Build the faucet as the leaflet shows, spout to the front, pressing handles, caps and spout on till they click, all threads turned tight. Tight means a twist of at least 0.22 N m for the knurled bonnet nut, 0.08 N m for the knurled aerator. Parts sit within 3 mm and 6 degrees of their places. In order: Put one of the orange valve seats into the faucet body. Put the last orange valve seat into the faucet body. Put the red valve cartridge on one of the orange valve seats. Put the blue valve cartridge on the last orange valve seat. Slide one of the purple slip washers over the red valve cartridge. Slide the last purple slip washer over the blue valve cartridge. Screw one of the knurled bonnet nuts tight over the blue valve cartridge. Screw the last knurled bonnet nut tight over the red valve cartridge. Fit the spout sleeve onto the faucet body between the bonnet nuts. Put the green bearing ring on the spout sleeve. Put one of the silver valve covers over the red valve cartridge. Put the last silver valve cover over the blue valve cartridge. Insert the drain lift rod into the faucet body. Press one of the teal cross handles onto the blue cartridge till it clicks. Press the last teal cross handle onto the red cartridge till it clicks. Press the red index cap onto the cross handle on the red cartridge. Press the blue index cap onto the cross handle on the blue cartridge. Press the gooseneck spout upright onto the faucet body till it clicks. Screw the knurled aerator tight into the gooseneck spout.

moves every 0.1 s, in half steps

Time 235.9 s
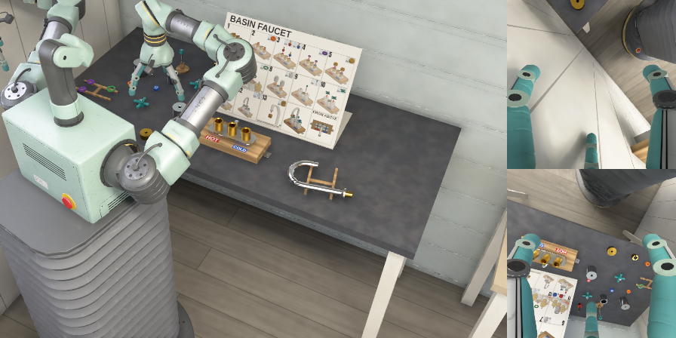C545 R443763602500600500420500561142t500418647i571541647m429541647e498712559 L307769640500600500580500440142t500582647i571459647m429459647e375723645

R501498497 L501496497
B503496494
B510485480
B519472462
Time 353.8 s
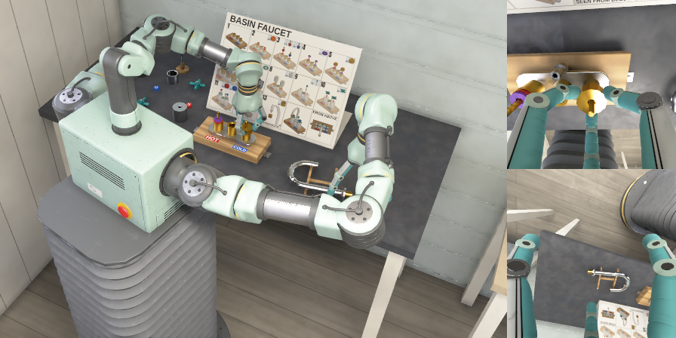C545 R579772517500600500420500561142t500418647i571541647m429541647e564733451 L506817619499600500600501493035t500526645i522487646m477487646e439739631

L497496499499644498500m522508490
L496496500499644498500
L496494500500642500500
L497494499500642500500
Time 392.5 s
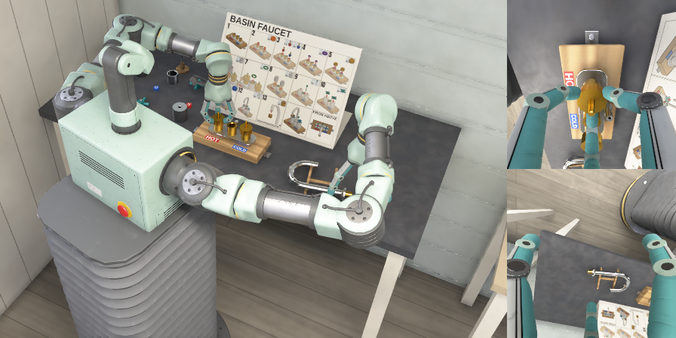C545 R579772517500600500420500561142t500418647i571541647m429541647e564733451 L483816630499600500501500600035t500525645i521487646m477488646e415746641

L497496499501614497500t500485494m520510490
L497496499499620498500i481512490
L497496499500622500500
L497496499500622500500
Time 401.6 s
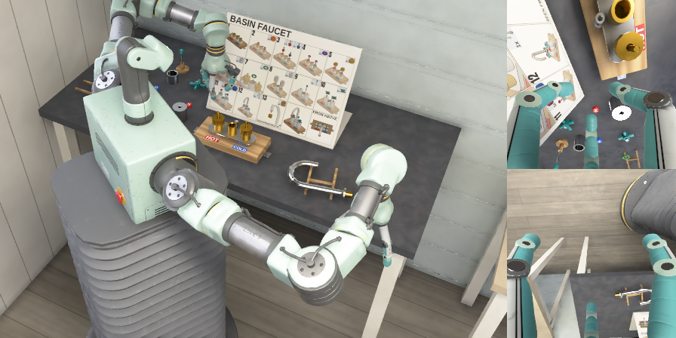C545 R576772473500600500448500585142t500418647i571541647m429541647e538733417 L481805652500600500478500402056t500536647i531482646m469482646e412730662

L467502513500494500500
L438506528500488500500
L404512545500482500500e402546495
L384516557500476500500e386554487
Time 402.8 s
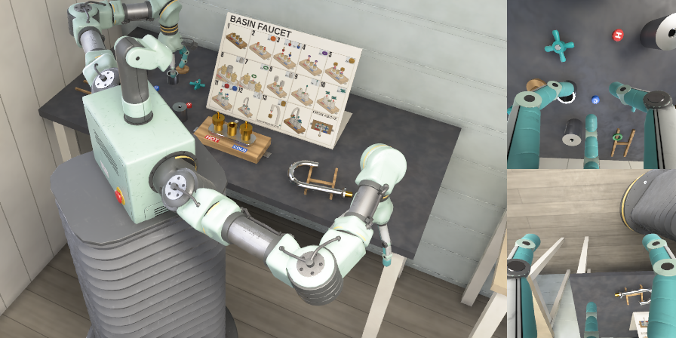C545 R576772473500600500448500585142t500418647i571541647m429541647e538733417 L439812694500600499516499401056t500536647i531482646m469482646e380746656

L454508608502478501500
L464504581502484501500
L479500547503490500500
L490498520
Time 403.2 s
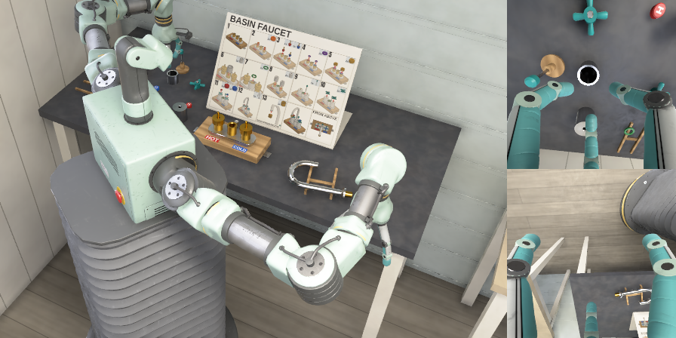C545 R576772473500600500448500585142t500418647i571541647m429541647e538733417 L434813708500600500525500403056t500536647i531482646m469482646e384744658

hold
hold
hold
hold
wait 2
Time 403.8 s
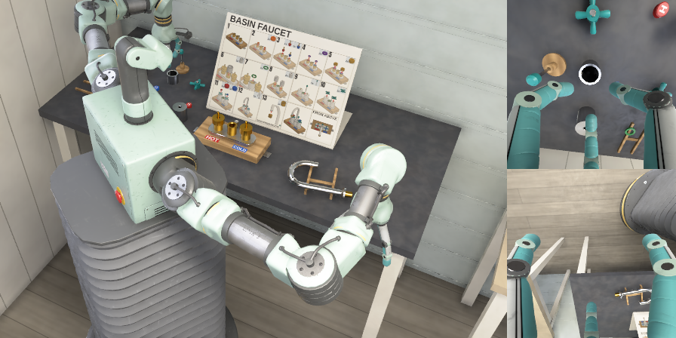C545 R576772473500600500448500585142t500418647i571541647m429541647e538733417 L434814708500600500526500403056t500536647i531482646m469482646e384744658

L501496496
hold
hold
hold
L510512497
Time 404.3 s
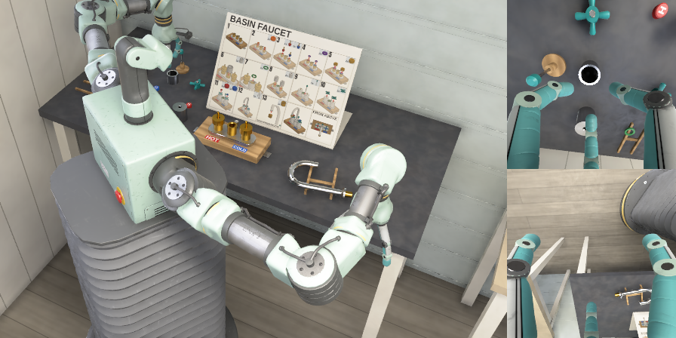C545 R576772473500600500448500585142t500418647i571541647m429541647e538733417 L434813708500600500526500403056t500536647i531482646m469482646e384744658

L521528496
L524546496499500502500
L520552498t500498500i498501500m502501500
L508554499t500497499i496503499m503502499
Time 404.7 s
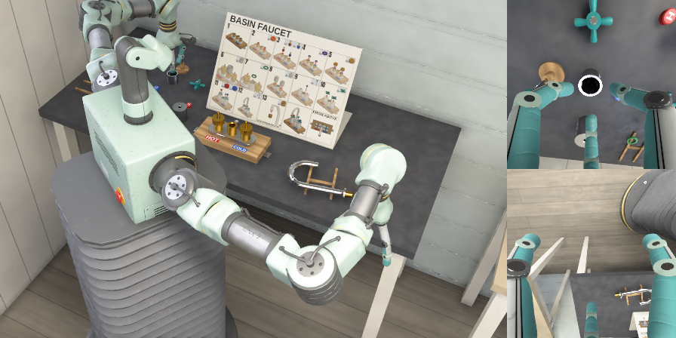C545 R576772473500600500448500585142t500418647i571541647m429541647e538733417 L437820707499600500526500403055t500535647i531482646m469482646e388745659

L504550498t500498500i499501500m501501500
L498540499t500497499i496503499m503502499
L498528499t500501501i501500501m499500501
L498514499t500501501m500500501
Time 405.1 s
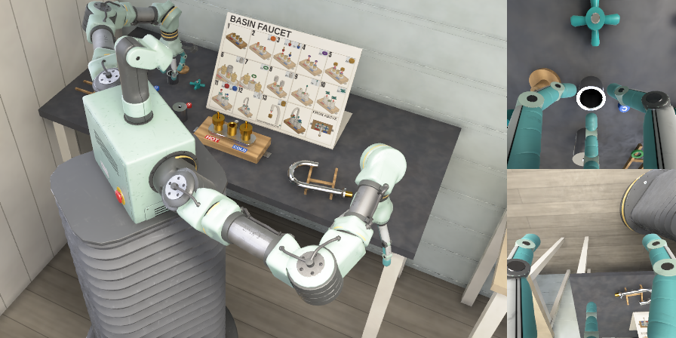C545 R576772473500600500448500585142t500418647i571541647m429541647e538733417 L438828707500600500526500403049t500533646i528484646m472484646e391747660

hold
hold
Lt500495500i496502500m503502500
Lt500494500i495503500m504503500
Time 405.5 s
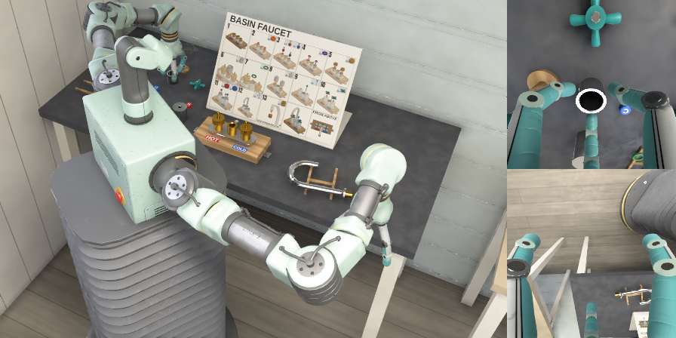C545 R576772473500600500448500585142t500418647i571541647m429541647e538733417 L438829707500600500526500403050t500533647i529484647m472483647e391747660

Lt500494500m504503500
Lt500494500i495503500m504502500
Li495502500m504502500
Lt500498500i498501500m501500500
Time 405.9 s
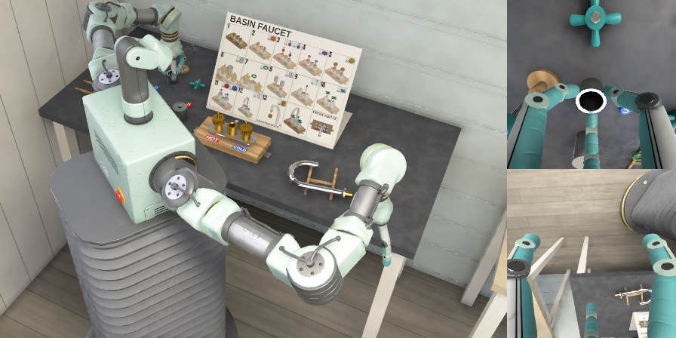C545 R576772473500600500448500585142t500418647i571541647m429541647e538733417 L438829707500600500526500403038t500526647i524486647m476486647e391747660

Lt500495498i494504497m506503498
Lt500491496i489507495m511506495
Lt500488495i486509493m514508494
hold
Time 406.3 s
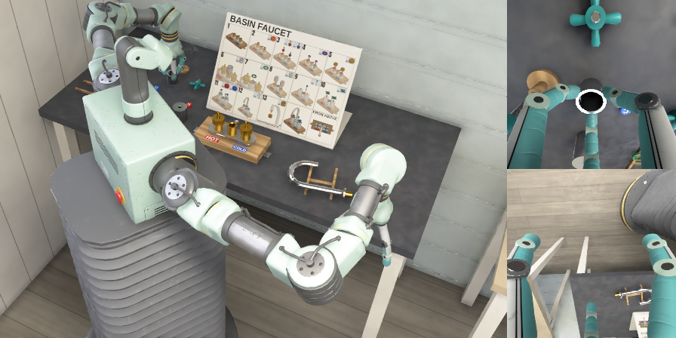C545 R576772473500600500448500585142t500418647i571541647m429541647e538733417 L438829707500600500526500403036t500525646i522487646m477487646e391747660

Lt500490496
Lt500492496i489507495m511506495
Lt500493497i491505496m509505496
hold
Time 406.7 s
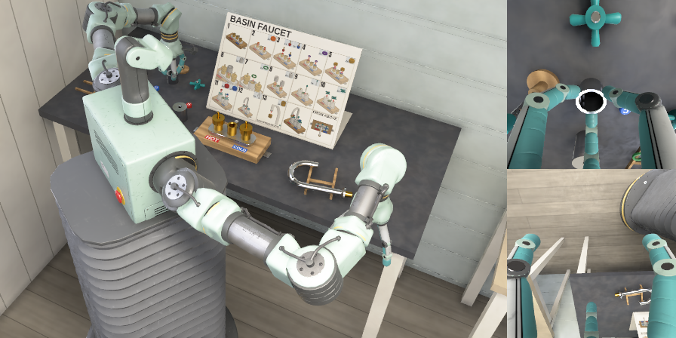C545 R576772473500600500448500585142t500418647i571541647m429541647e538733417 L438829707500600500526500403036t500525646i523487646m477487646e391747660

Lm508505497
L500480497
L500452497
L510426485500504500500
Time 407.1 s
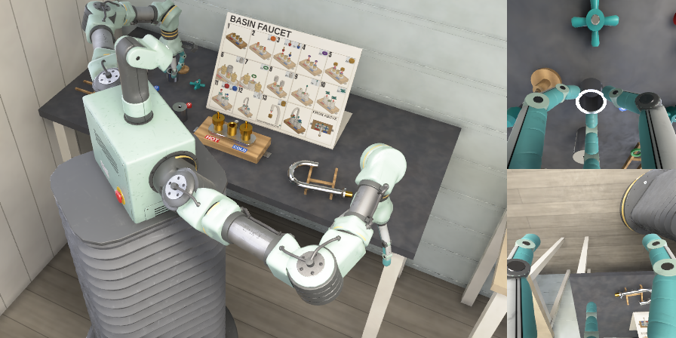C545 R576772473500600500448500585142t500418647i571541647m429541647e538733417 L438825707500600500526500403036t500525646i522487646m477487646e390746660

L526414457500512500500
L547418427500520500500i490506496m510505496
L566432399500528500500t500491497i489507496m511506496
L577446385500530500500t500490497i488508495m513507495
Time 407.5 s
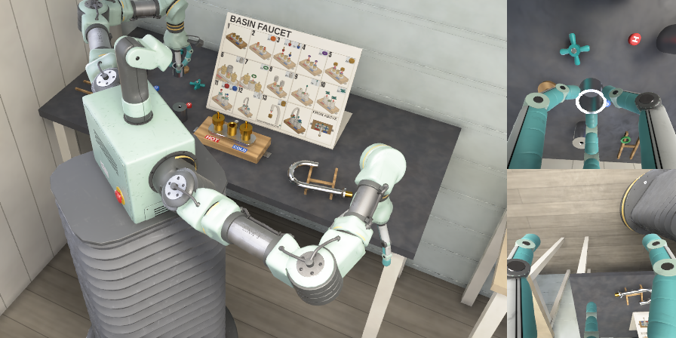C545 R576772473500600500448500585142t500418647i571541647m429541647e538733417 L447812695500600500514500401036t500525646i522487646m477487646e387744659

L582458376500532500500t500490496i487508494e523478506
L583462374500532500500
L584462373498534499500
L584462373497534500500
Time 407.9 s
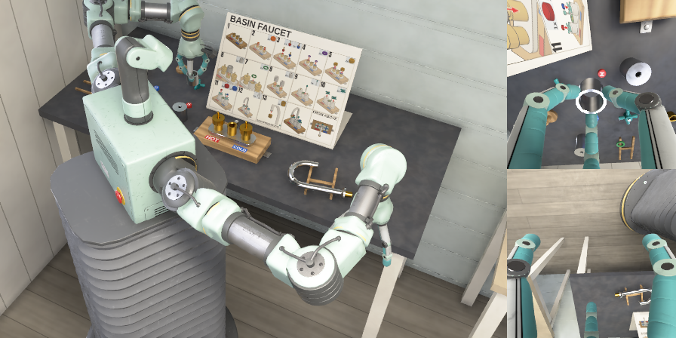C545 R576772473500600500448500585142t500418647i571541647m429541647e538733417 L461806674500600500494500400036t500525646i522487646m477487646e391740660

L584462373498532499500
L583464374500532500500
L583464374498532499500e597460509
L583464374498534499500t500492497i489507495m511506496e606452504
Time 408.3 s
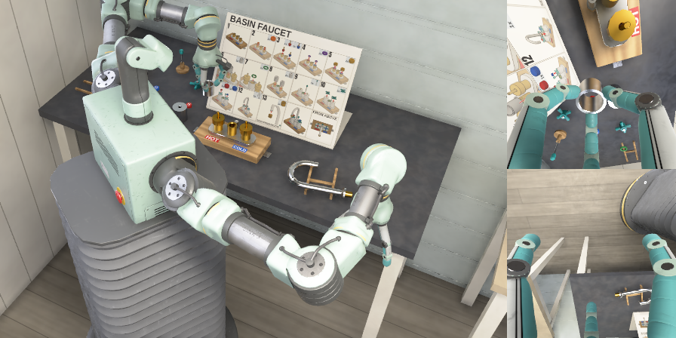C545 R576772473500600500448500585142t500418647i571541647m429541647e538733417 L476800652500600500475500403036t500525646i522487646m477487646e404734662

L583464374498534499500t500490497i487507495m512507495e615454499
L583472374500532500500t500490496i487508494
L583484374500532500500m513508494
L569506392498526499500t500493498i491505497m508505497
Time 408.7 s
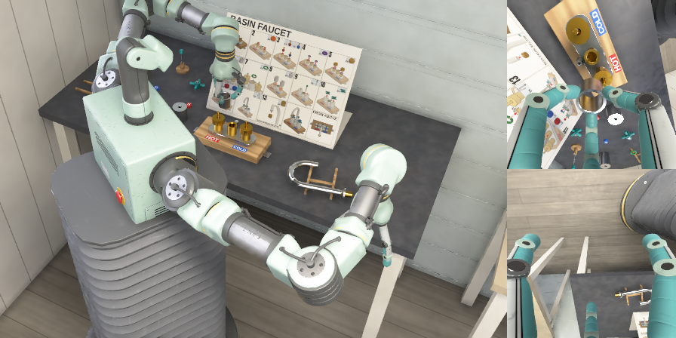C545 R576772473500600500448500585142t500418647i571541647m429541647e538733417 L491796631500600501457501410036t500525646i522487646m477487646e425727661

L546530424498518499500i490506496m509506496
L522536459t500491497i489507496m511506496
L508524483t500490496i487507495m512507495
L500510497498500499500t500493497i491505496m508505497
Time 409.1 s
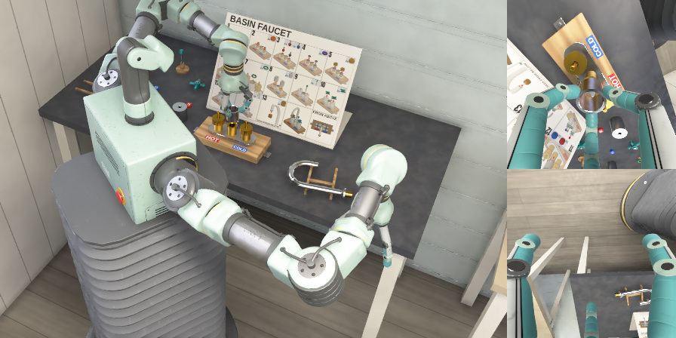C545 R576772473500600500448500585142t500418647i571541647m429541647e538733417 L495801623500600500452500412036t500525646i522487646m477487646e436729660

L497500500
hold
Lm509505497
hold
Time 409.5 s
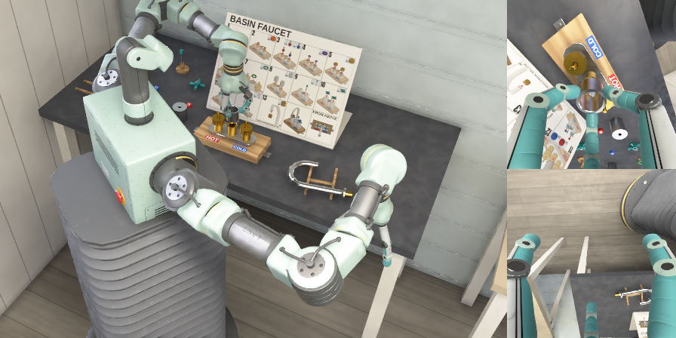C545 R576772473500600500448500585142t500418647i571541647m429541647e538733417 L495802623500600500452500412036t500525646i522487646m477487646e437729660

hold
L496498502
L495498503
hold
hold
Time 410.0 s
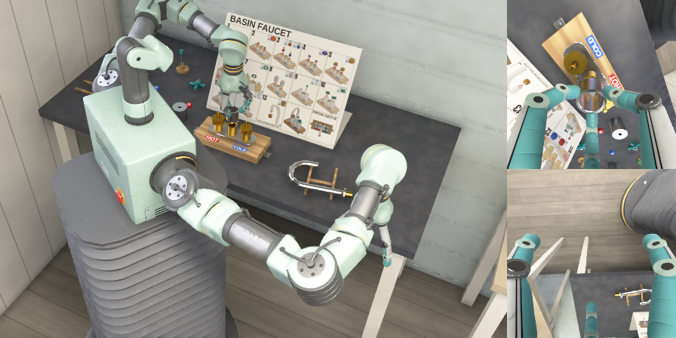C545 R576772473500600500448500585142t500418647i571541647m429541647e538733417 L495802624500600500452500412036t500525646i522487646m477487646e436729660

hold
L496512505
L495526506
L494538508
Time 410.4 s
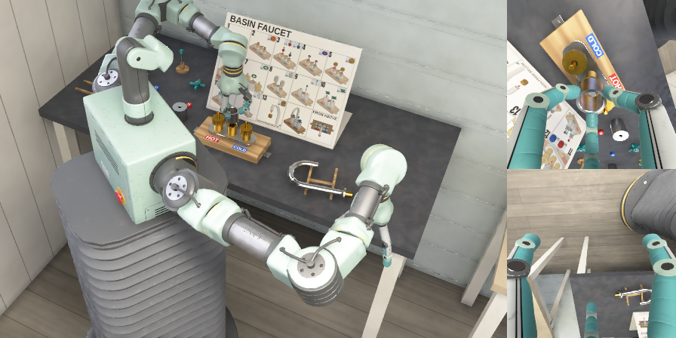C545 R576772473500600500448500585142t500418647i571541647m429541647e538733417 L495804624500600500452500412036t500525646i522487646m477487646e436730660

L496542505
L498536503
L497528500
L498516499
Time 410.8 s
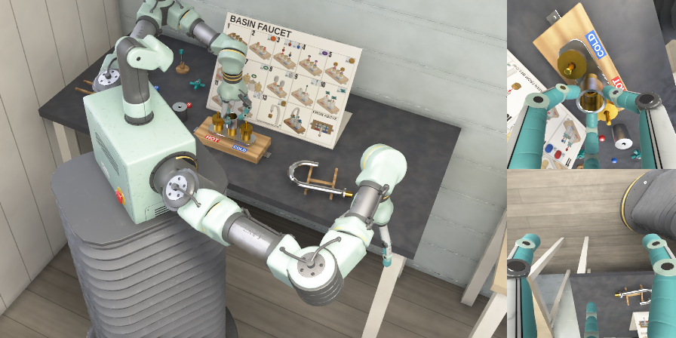C545 R576772473500600500448500585142t500418647i571541647m429541647e538733417 L495811625500600500452500412036t500525646i522487646m477487646e437734661

hold
hold
hold
L497516500
L497534500
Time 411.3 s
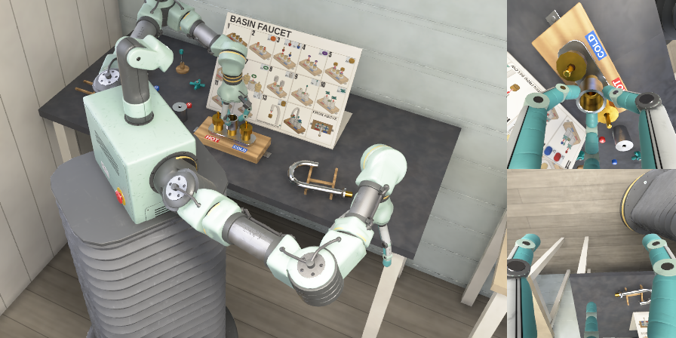C545 R576772473500600500448500585142t500418647i571541647m429541647e538733417 L495812625500600500452500412036t500525646i522487646m477487646e437735661

L496540502
L497532500t500494498i494504498m507504497
L497518500t500498499i498502499m502501499
Lt500501500i502500501m500499500
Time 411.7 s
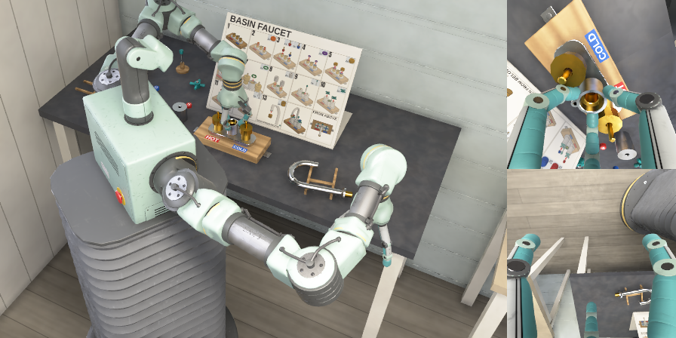C545 R576772473500600500448500585142t500418647i571541647m429541647e538733417 L495817625501600500452500412036t500526646i521486645m475488646e437738661

Lt500502500i504500501m499498500
Lt500503500i505499501m498498500
Lt500504500i507499501m497498500
Lm496498500
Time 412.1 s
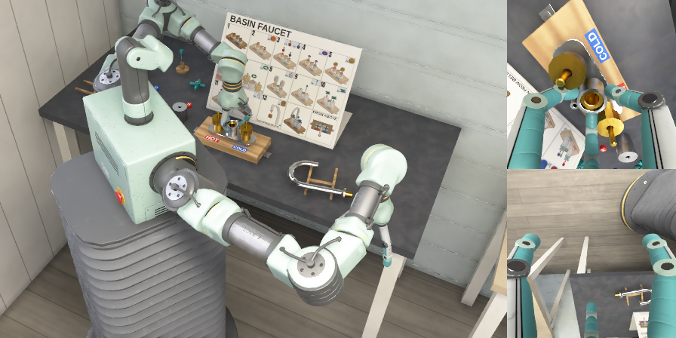C545 R576772473500600500448500585142t500418647i571541647m429541647e538733417 L495818625500600500452500412042t500530647i523484646m474485646e438739661

Li506500500
Lm497499500
Li506500501
Li507501501
Lm498501500
Li507501501
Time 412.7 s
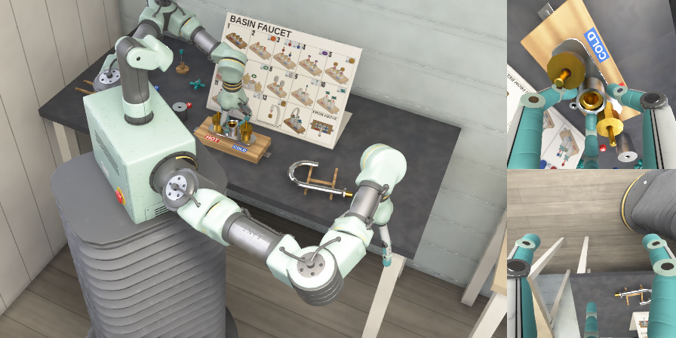C545 R576772473500600500448500585142t500418647i571541647m429541647e538733417 L495818625500600500452500412047t500532647i525484646m472483646e438739661

Li508501501
Lm498502500
L500476497i509501501
L500438497
L488404503500494500500t500499500i502502501m500501500
L467388513500482500500t500495499i493505499m506503499
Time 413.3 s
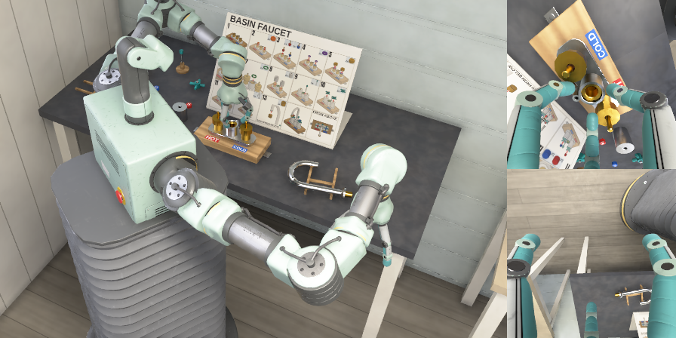C545 R576772473500600500448500585142t500418647i571541647m429541647e538733417 L495811625500600500453500412050t500531647i531484647m471485646e436735661

L434406532500464500500t500491497i485506496m511505497
L401444552500446500500t500489496i484508494m514507495
L377484566500436500500t500503501i502498501m498498501
L365510572500430500500m494496503
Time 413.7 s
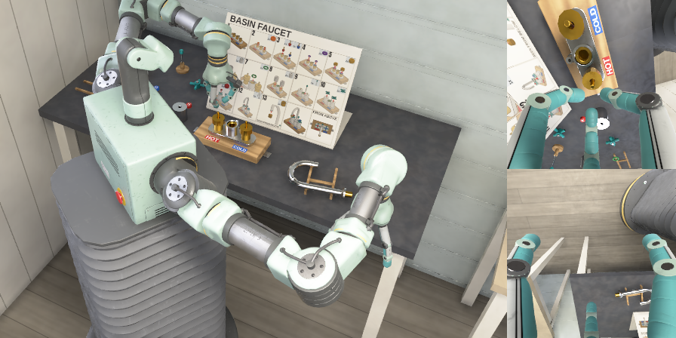C545 R576772473500600500448500585142t500418647i571541647m429541647e538733417 L481799632500600500478500402026t500523644i517490643m482490643e417731663

L362522573500428500500
L363526571500428500500
L363526571500428503500
L365526569500428503500
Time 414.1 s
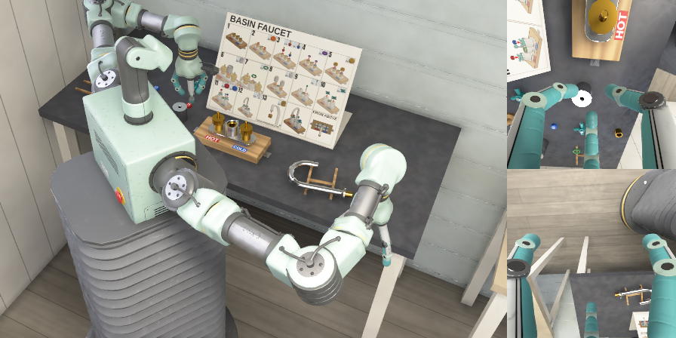C545 R576772473500600500448500585142t500418647i571541647m429541647e538733417 L458804645501600500521500402043t500530646i525485646m474485646e388741659

L363526571500426503500
L363526571500426500500e373570429
L363526571500428500500e387568424
L366528571502428501500e404562425
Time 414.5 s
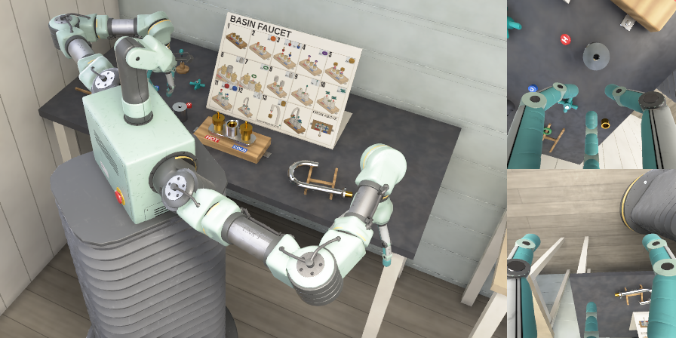C545 R576772473500600500448500585142t500418647i571541647m429541647e538733417 L434808658501600499560499420043t500530646i525485646m474485646e365753647

L366528571502428501500
L365526572502428501500
L363526571502428501500e439528435
L363524571500428503500e452528442
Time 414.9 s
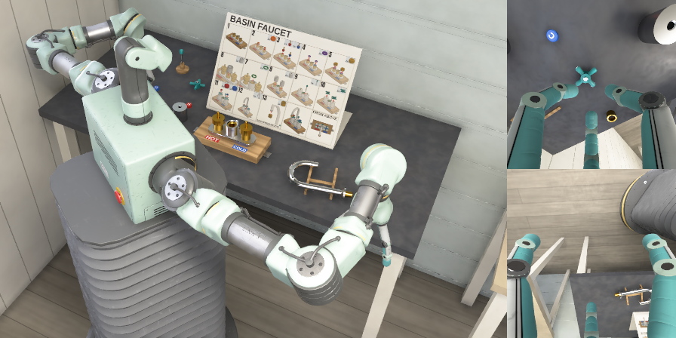C545 R576772473500600500448500585142t500418647i571541647m429541647e538733417 L412813670501600500588499453043t500530646i526485646m474485646e351761635

L363526571502428501500
L365524569502428501500
L378524562502436501500e483514474
L402518551502448501500e491512485
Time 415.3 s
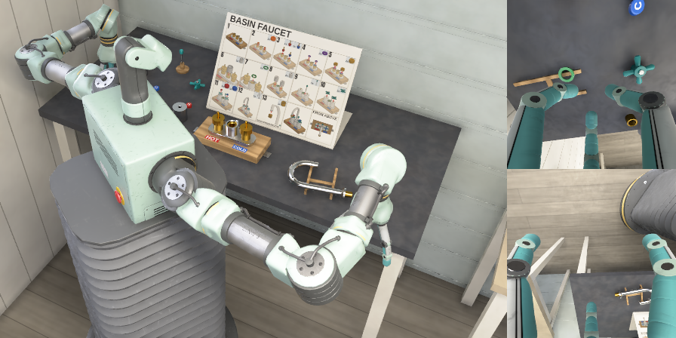C545 R576772473500600500448500585142t500418647i571541647m429541647e538733417 L389818682500600500600500493043t500530646i526485646m474485646e345764627

L435512535502466501500e500510497
L466504517502482501500
hold
L497498498500498500500
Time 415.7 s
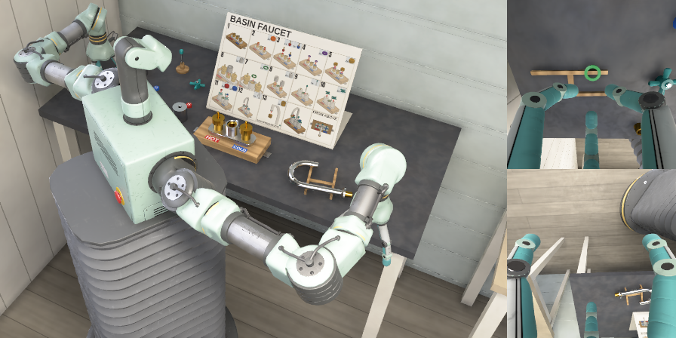C545 R576772473500600500448500585142t500418647i571541647m429541647e538733417 L381820687500600500600500509043t500530646i526485646m474485646e345766626

hold
hold
L507512511
L513526523
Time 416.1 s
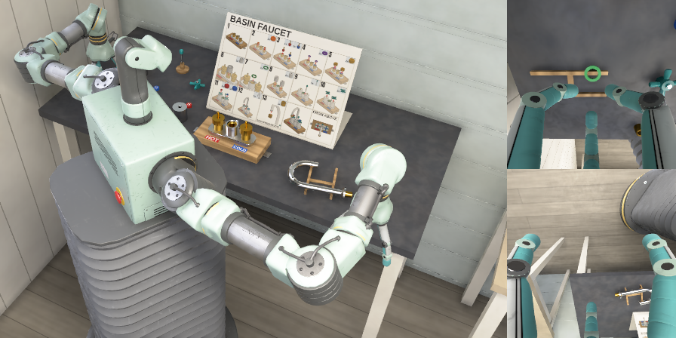C545 R576772473500600500448500585142t500418647i571541647m429541647e538733417 L381821687500600500600500509043t500530646i526485646m474485646e345766626

L516544525
L512552520502500501500m501500500
L507554511t500496499i495503499m505503499e515526509
L502550504t500500501i500500501m500501500e512528504
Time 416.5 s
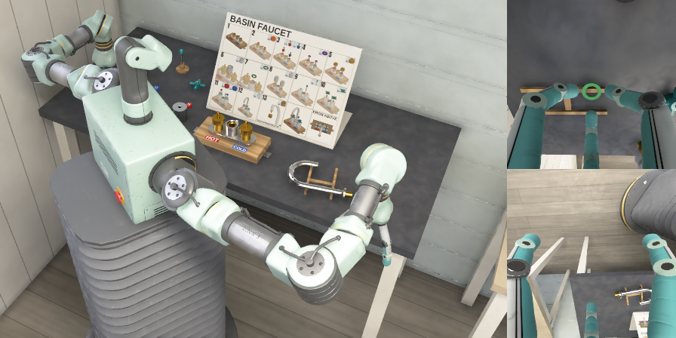C545 R576772473500600500448500585142t500418647i571541647m429541647e538733417 L383830691499600500600501509039t500528646i524486646m477486646e349768630

L498540499t500497499i496502499m504502499
L500528497t500501500i501499500m498499500
L500514497
Lm498499501
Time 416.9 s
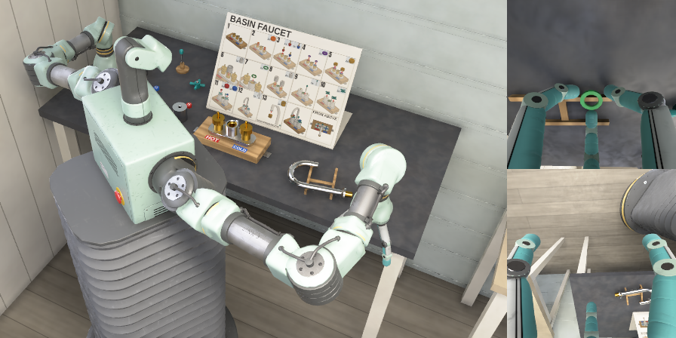C545 R576772473500600500448500585142t500418647i571541647m429541647e538733417 L383835691499600500600501509040t500528646i524486646m476486646e349771629

L498500499
Lt500497500i497502500m503501500
Lt500492500i494504500m507504500
Lt500497499i496502499m505503498
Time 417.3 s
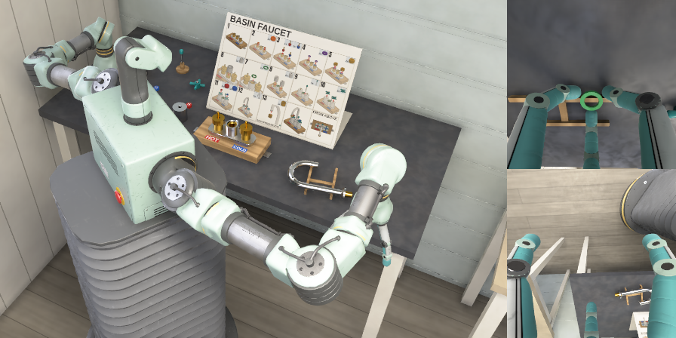C545 R576772473500600500448500585142t500418647i571541647m429541647e538733417 L383835691500600500600500509032t500524646i521488646m479488647e349772629

Lt500499500i499501500m502501500
Lt500496500i497502500m504502500
Lt500497501m499499501
Lt500499500
Lt500499499i497502498m504503498
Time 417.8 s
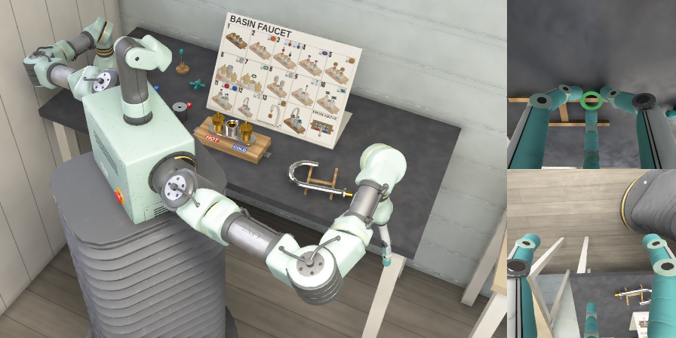C545 R576772473500600500448500585142t500418647i571541647m429541647e538733417 L383835691500600500600500509030t500523647i519489647m479488647e349772629

Lt500495497i493504496m509505496
Lt500496499i496502498m506503498
Lt500496498i496502498m505503498
Lt500495498i496503498
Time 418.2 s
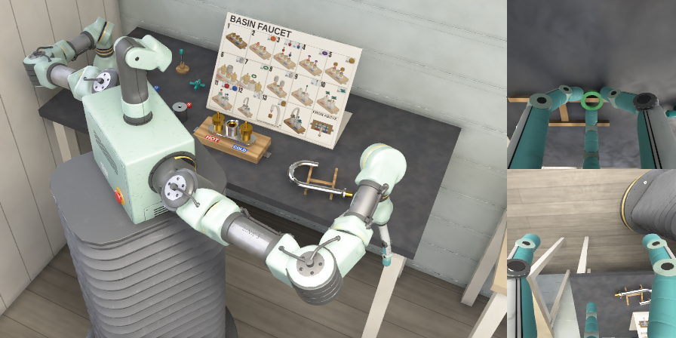C545 R576772473500600500448500585142t500418647i571541647m429541647e538733417 L383835691500600500600500509028t500522646i518489646m481489646e349772629

hold
Li495504498m506504498
hold
hold
